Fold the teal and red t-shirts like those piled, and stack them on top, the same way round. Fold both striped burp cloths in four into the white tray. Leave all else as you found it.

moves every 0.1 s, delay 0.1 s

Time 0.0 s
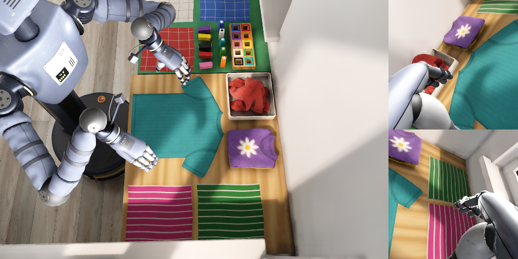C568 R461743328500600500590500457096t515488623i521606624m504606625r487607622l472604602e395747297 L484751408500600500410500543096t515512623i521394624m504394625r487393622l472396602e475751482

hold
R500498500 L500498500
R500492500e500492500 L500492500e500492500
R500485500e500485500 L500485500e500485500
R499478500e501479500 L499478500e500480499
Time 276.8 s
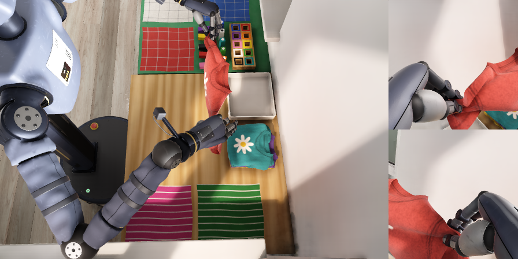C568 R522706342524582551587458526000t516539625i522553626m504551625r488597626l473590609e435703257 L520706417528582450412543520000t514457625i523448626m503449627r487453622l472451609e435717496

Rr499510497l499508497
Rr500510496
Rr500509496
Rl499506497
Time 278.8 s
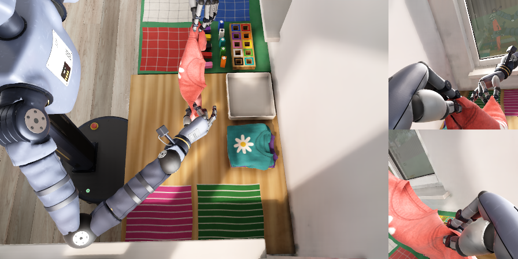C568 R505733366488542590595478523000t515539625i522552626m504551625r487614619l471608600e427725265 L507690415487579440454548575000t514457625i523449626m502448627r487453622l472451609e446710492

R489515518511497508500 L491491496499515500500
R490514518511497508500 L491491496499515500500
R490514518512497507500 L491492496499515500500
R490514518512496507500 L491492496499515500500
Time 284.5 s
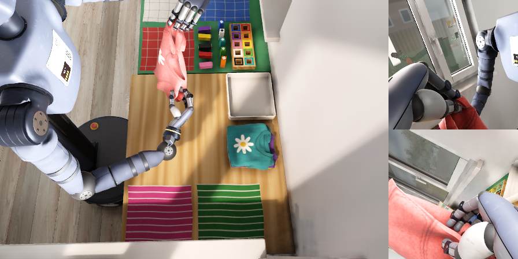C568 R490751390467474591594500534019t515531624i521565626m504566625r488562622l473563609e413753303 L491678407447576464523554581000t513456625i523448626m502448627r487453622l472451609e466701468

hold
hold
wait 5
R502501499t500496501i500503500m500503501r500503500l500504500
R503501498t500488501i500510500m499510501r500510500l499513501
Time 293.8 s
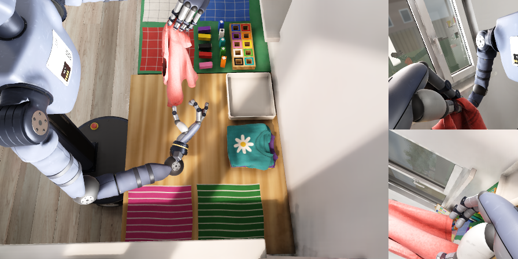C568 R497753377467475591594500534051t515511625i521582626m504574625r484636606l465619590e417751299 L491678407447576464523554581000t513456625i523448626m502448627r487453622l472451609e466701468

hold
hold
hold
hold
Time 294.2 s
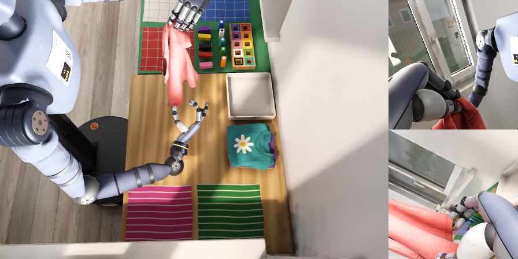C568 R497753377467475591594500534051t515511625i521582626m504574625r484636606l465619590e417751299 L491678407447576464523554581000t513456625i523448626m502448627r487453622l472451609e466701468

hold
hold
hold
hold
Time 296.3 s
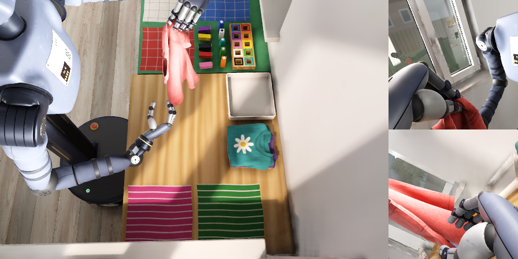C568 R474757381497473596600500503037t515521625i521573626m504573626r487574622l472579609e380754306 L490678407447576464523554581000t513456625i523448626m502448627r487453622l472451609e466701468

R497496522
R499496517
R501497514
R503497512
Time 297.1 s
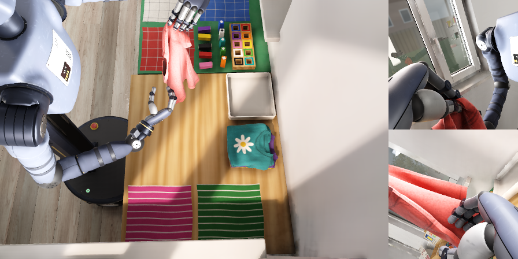C568 R475754394497473596600500503037t515520625i521573625m504574626r487574622l472576609e383755313 L491678408447576464523554581000t513456625i523448626m502448627r487453622l472451609e466701468

R500500500
hold
hold
hold
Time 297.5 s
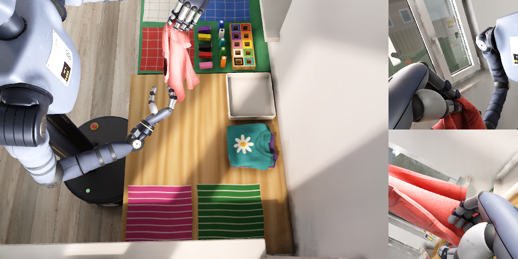C568 R476754394497473596600500503037t515520625i521573625m504574626r487574622l472576609e383755313 L491678407447576464523554581000t513456625i523448626m502448627r487453622l472451609e466701468

hold
hold
hold
hold
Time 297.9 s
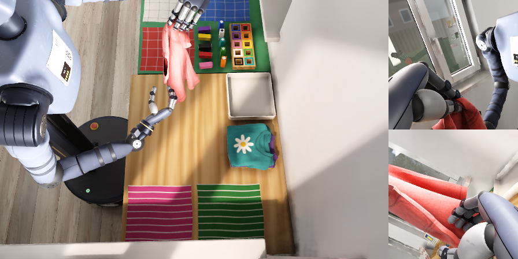C568 R476754394497473596600500503037t515520625i521573625m504574626r487574622l472576609e383755313 L491678407447576464523554581000t513456625i523448626m502448627r487453622l472451609e466701468

hold
hold
hold
hold
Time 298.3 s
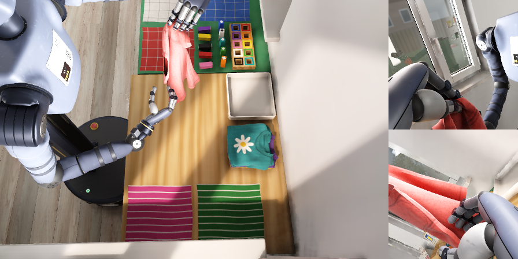C568 R476754394497473596600500503037t515520625i521573625m504574626r487574622l472576609e383755313 L491678407447576464523554581000t513456625i523448626m502448627r487453622l472451609e466701468

hold
hold
hold
hold
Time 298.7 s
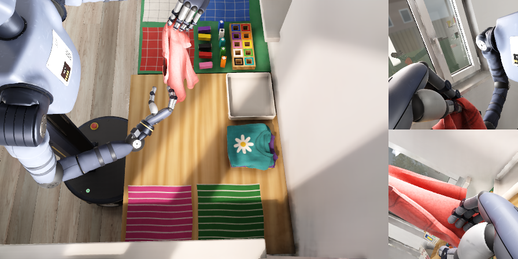C568 R476754394497473596600500503037t515520625i521573625m504574626r487574622l472576609e383755313 L491678407447576464523554581000t513456625i523448626m502448627r487453622l472451609e466701468

hold
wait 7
R502499503
R504499505
R504498507
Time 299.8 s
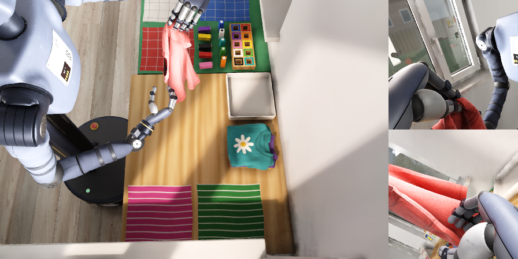C568 R476754395497473596600500503037t515520625i521573625m504574626r487574622l472576609e384756313 L491678407447576464523554581000t513456625i523448626m502448627r487453622l472451609e466701468

R503498508
R501498508
R500498508
R500497509
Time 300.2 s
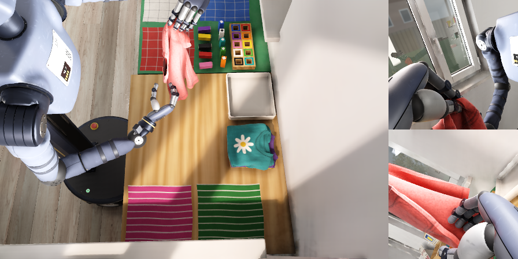C568 R477753398497473596600500503037t515520625i521573625m504574626r487574622l472576609e385756315 L491678407447576464523554581000t513456625i523448626m502448627r487453622l472451609e466701468

R500497510
R499497511
R499497510
R500497506
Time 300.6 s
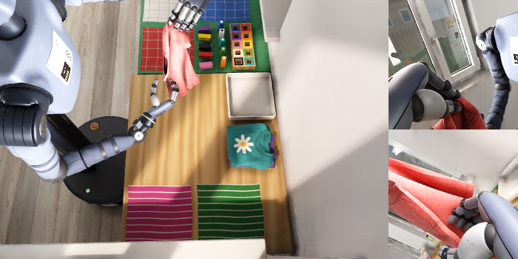C568 R477752402497473596600500503037t515520625i521573625m504574626r487574622l472576609e386756317 L491678407447576464523554581000t513456625i523448626m502448627r487453622l472451609e466701468

R500499502
hold
hold
hold
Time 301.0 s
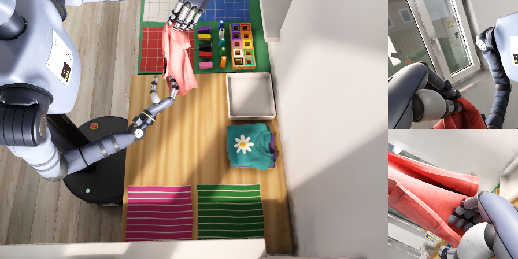C568 R477752404497473596600500503037t515520625i521573625m504574626r487574622l472576609e386757318 L491678407447576464523554581000t513456625i523448626m502448627r487453622l472451609e466701468

hold
hold
hold
hold
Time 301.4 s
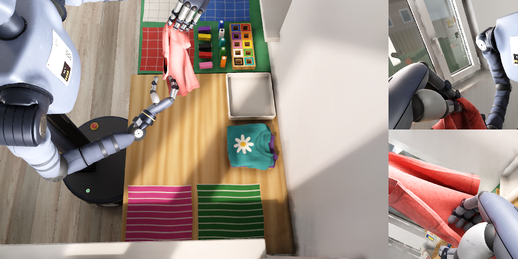C568 R477752404497473596600500503037t515520625i521573625m504574626r487574622l472576609e386757318 L491678407447576463523554581000t513456625i523448626m502448627r487453622l472451609e466701468

hold
hold
hold
hold
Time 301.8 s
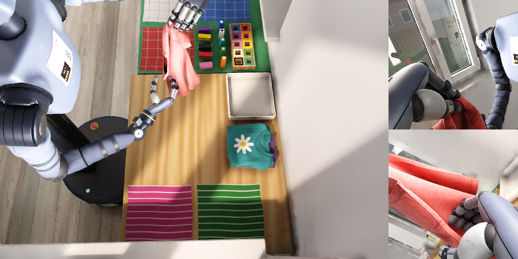C568 R477752404497473596600500503037t515520625i521573625m504574626r487574622l472576609e386757318 L491678407447576464523554581000t513456625i523448626m502448627r487453622l472451609e466701468

hold
hold
hold
hold
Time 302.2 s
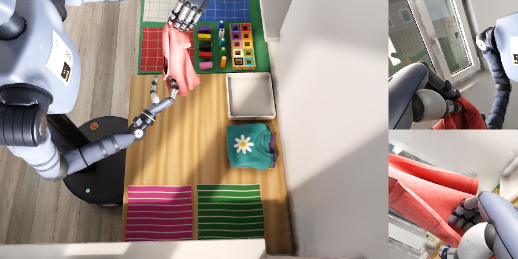C568 R477752404497473596600500503037t515520625i521573625m504574626r487574622l472576609e386757318 L491678407447576464523554581000t513456625i523448626m502448627r487453622l472451609e466701468

hold
hold
hold
hold
R500499500500496500500t500505500i500496501m500494500r500495500l500495500
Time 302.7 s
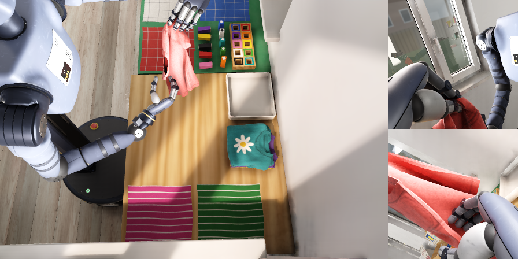C568 R477752404497473596600500503037t515520625i521573625m504574626r487574622l472576609e386757318 L491678407447576464523554581000t513456625i523448626m502448627r487453622l472451609e466701468

R499499500500492500500
R499500499500490500500t500505500i500495500m500494500r500495500l500495500 L500500499
R500500499500490500500t500505500i500494500m500495500r500495500l500495500e520499483
R500500499500491500500t500501499i500497499m500499499r500493500l500493500
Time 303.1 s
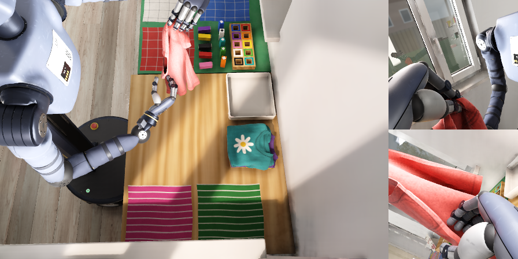C568 R476752404486473595599500514026t515525625i521568626m504567626r487568622l472570609e391757314 L491678407447576463523554581000t513456625i523448626m502448627r487453622l472451609e466701468

R499499499500491500500t501507499i500495499m500497499r500492500l500492500
R498499499500490500500t500502500i500499500m500499500r500499500l501500500
R499500499500490500500t500504500i500497500m500498500r500497500l500497500
R500500499500491500500t500508498i500494499m500497500r500497500l500497500
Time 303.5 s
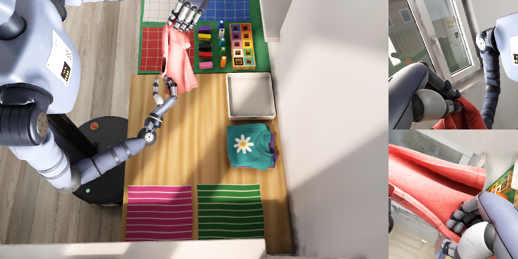C568 R475751403473473592596500528018t515530624i521564625m504564625r487562622l473565609e399756309 L490678407447577463523554581000t513456625i523448626m502448627r487453622l472451609e466701468

R500500499500492500500t500499500i500501500m500501500r500503500l500502500
R499499499500495500500m500501500
hold
hold
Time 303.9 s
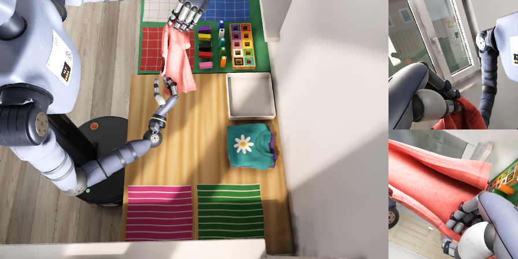C568 R475751403464472589593500537018t515531624i521564625m504564625r487564622l472566609e405755307 L491678407447576464523554581000t513456625i523448626m502448627r487453622l472451609e466701468

Rl500501500
hold
hold
hold
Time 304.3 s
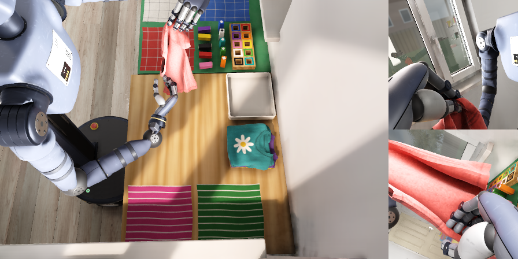C568 R475751403464472589593500537019t515529624i521564625m504564625r487565622l472567609e405755306 L491678407447576464523554581000t513456625i523448626m502448627r487453622l472451609e466701468

R500500500
hold
hold
hold
hold
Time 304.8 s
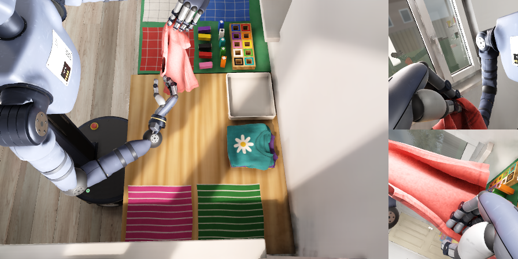C568 R475751403464472589593500537019t515529624i521564625m504564625r487565622l472567609e405755306 L490678407447576464523554581000t513456625i523448626m502448627r487453622l472451609e466701468

hold
hold
hold
hold
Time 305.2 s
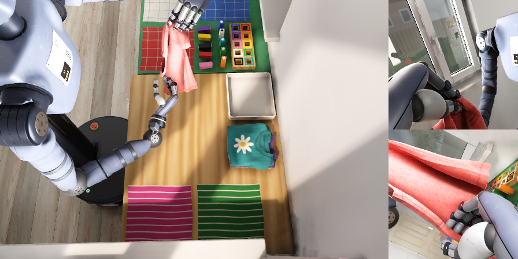C568 R475751403464472589593500537019t515529624i521564625m504564625r487565622l472567609e405755306 L490678407447576464523554581000t513456625i523448626m502448627r487453622l472451609e466701468

hold
hold
R498499494498504500500t500495500i500505500m500505500r500505500l500505500
R496498487495509499500
R495498484494512499500m500504500
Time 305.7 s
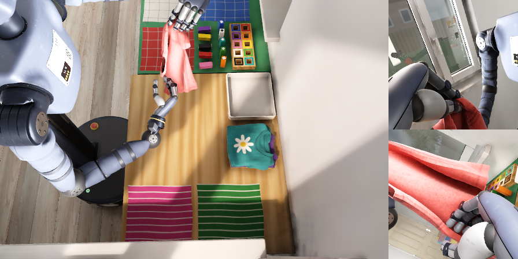C568 R475751401468474591594501533024t515527624i521567625m504567625r487568622l472570609e404755306 L491678407447576463523555581000t513456625i523448626m502448627r487453622l472451609e466701468

R495497485494512499500
R496496486494512498500e480495486
R497496488495511498500e481495488
R497497490495511499500
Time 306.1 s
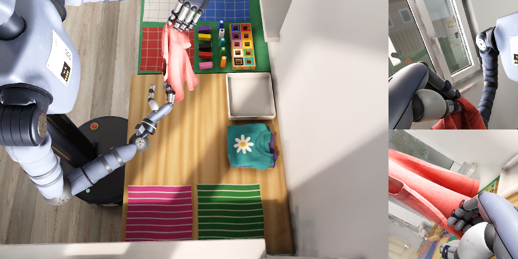C568 R474750395485484597599500516029t515525624i521569625m504569625r487570622l472572609e394753299 L490678407447576463523554581000t513456625i523448626m502448627r487453622l472451609e466701468

R496497492494512499500
R496495493494513500500
R496495494494513501500
R497494495494513502500
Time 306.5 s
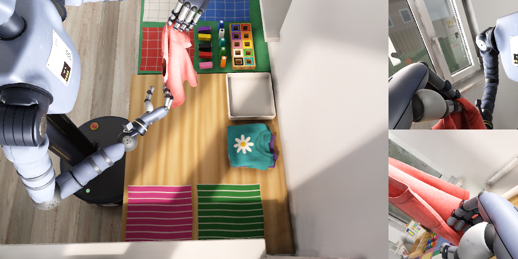C568 R473749391503493600600500497029t515525624i521569625m504569625r487570622l472572609e387751295 L490678407447576463523554581000t513456625i523448626m502448627r487453622l472451609e466701468

R497493495494514502500
R498491495494514501500
R497491496494514501500e506496490
R497491497494514501500
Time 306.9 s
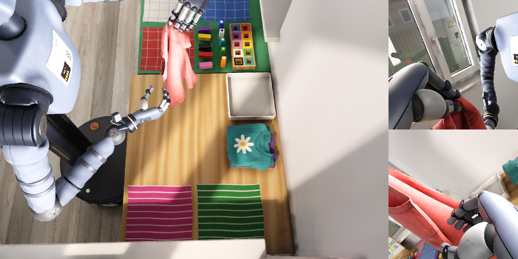C568 R473746389523502597597501477029t515525624i521569625m504569625r487570622l472572609e389747286 L491678407447576464523554581000t513456625i523448626m502448627r487453622l472451609e466701468

R497490498494514502500
R498489499494514502500
R498490500494513502500
R498494500496508501500
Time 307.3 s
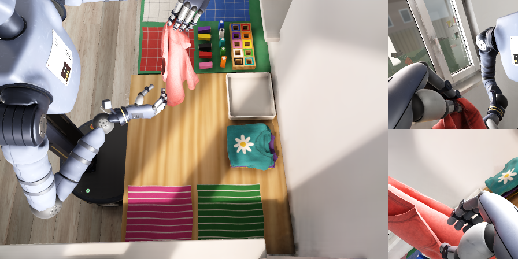C568 R472742388543512590590501457029t515525624i521569625m504569625r487570622l472572609e389748287 L490678407447576464523554581000t513456625i523448626m502448627r487453622l472451609e466701468

hold
hold
hold
hold
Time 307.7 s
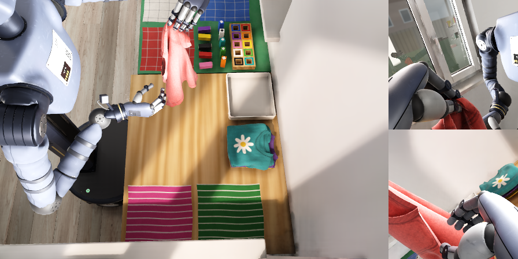C568 R472741387547514587588500453029t515525624i521569625m504569625r487570622l472572609e387750291 L490678407447576464523554581000t513456625i523448626m502448627r487453622l472451609e466701468

hold
hold
hold
hold
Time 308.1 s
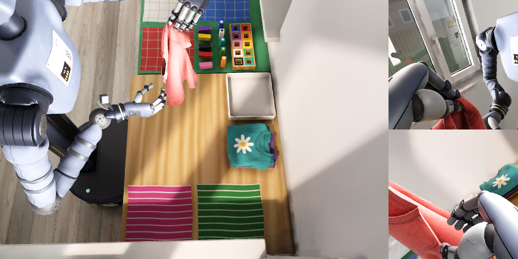C568 R472741388547514587588500453029t515525624i521569625m504569625r487570622l472572609e387750291 L490678407447576463523554581000t513456625i523448626m502448627r487453622l472451609e466701468

hold
hold
hold
hold
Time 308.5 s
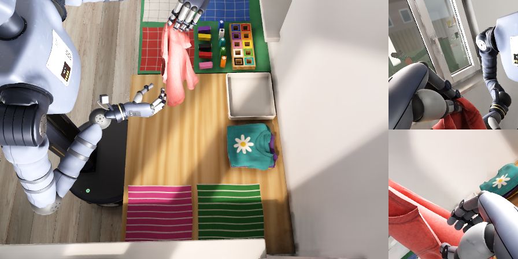C568 R472741388547514587588500453029t515525624i521569625m504569625r487570622l472572609e387750290 L490678407447576464523554581000t513456625i523448626m502448627r487453622l472451609e466701468

hold
R504498503
R508497506
R509497507
R508497507
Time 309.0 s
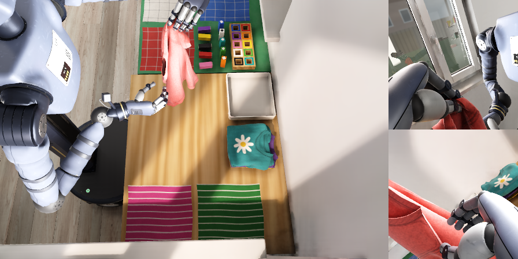C568 R474740389547514587588500453029t515525624i521569625m504569625r487570622l472572609e389750292 L490678407447577464523554581000t513456625i523448626m502448627r487453622l472451609e466701468

R506497507
R503498508
R501499508
R500499508
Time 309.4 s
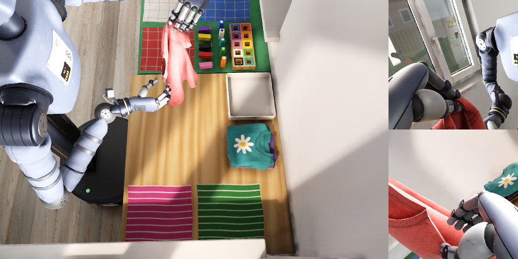C568 R476740393547514587588500453029t515525624i521569625m504569625r487570622l472572609e393752295 L490678407447576464523554581000t513456625i523448626m502448627r487453622l472451609e466701468

R500499508
R500499509
R499499510
R499499510
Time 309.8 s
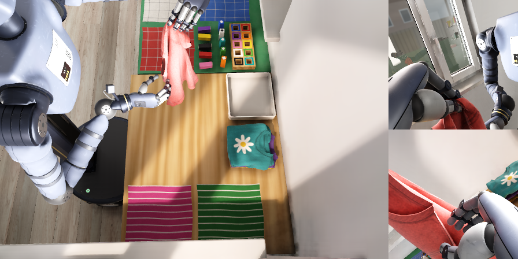C568 R476739396546514587588500453029t515525624i521569625m504569625r487570622l472572609e394753299 L491678407447576464523554581000t513456625i523448626m502448627r487453622l472451609e466701468

R499499510
R499499510
R499500506
hold
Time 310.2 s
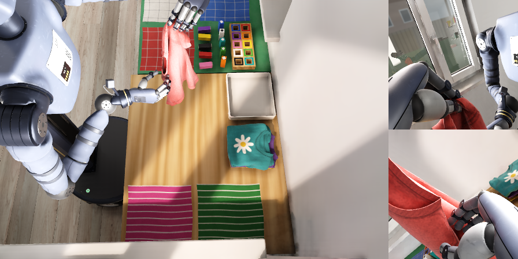C568 R476739401547514587588500453029t515525624i521569625m504569625r487570622l472572609e394755303 L490678407447576464523554581000t513456625i523448626m502448627r487453622l472451609e466701468

hold
hold
hold
hold
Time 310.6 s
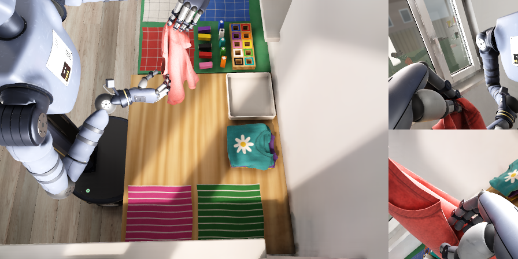C568 R476739401547514587588500453029t515525624i521569625m504569625r487570622l472572609e394755304 L490678407447576464523554581000t513456625i523448626m502448627r487453622l472451609e466701468

hold
hold
hold
hold
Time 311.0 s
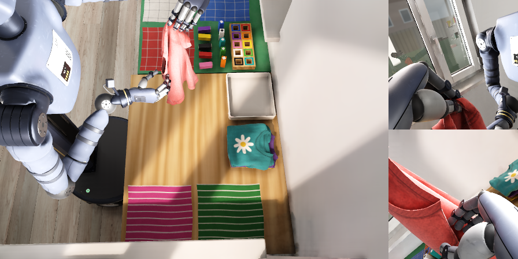C568 R476739401547514587588500453029t515525624i521569625m504569625r487570622l472572609e394755304 L490678407447576464523554581000t513456625i523448626m502448627r487453622l472451609e466701468

hold
hold
hold
hold
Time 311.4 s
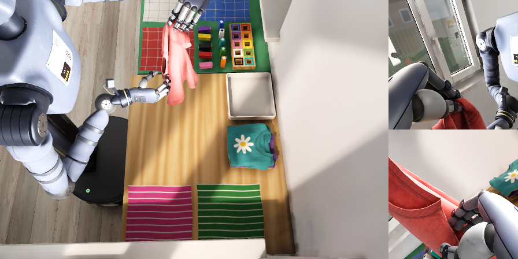C568 R476739401547514587588500453029t515525624i521569625m504569625r487570622l472572609e394755304 L490678407447576464523554581000t513456625i523448626m502448627r487453622l472451609e466701468

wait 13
R502499500t500503500i500497500m500497500r500496500l500497500
R504498499t500504500i500495500m500495500r500494500l500495500
R504497499t500504500i500495500r500494500l500495500
R503498499t500503500i500495500m500495500r500494500l500494500
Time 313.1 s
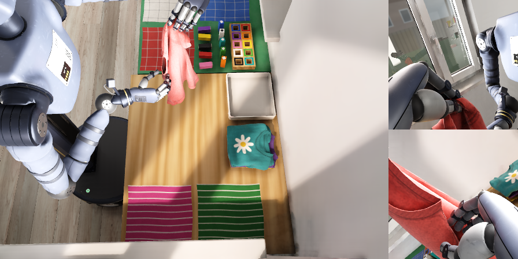C568 R477739400547514587588500453024t515527624i521567625m504566625r487566622l472569609e395755304 L490678407447576464523554581000t513456625i523448626m502448627r487453622l472451609e466701468

Rt500503500i500495500m500495500r500494500l500494500
Rt500503500i500495500m500495500r500494500l500494500
Rt500503500i500495500m500495500r500494500l500494500
Rt500504500i500494500m500495500r500494500l501494500
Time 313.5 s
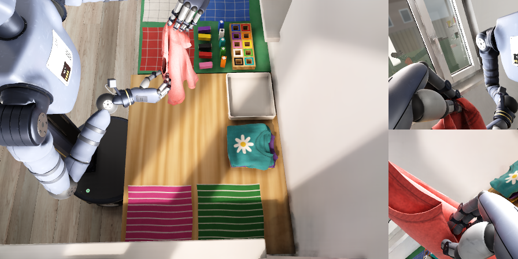C568 R478738400547514587588500453014t515531624i521560626m504560625r487559622l472562609e396755303 L490678407447576464523554581000t513456625i523448626m502448627r487453622l472451609e466701468

Rt500504500i500494500m500495500r500494499l501494500
Rt500504500i500494500m500495500r500494499l500494500
Rt500504500i500494499m500495500r500494500l500494500
Rt500504500i500494499m500495500l500495500
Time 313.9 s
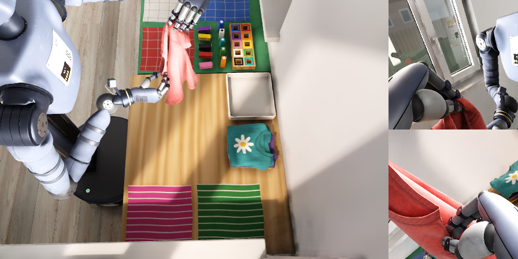C568 R478738400547514587588500453003t515535624i521553626m504554625r487551621l472554610e396755303 L491678407447576464523554581000t513456625i523448626m502448627r487453622l472451609e466701468

Rt499504500i500495499m500495500
Rt500506500m500496500
Rt500503499i500498499m500499499
Rt502516495i499492497m501496498
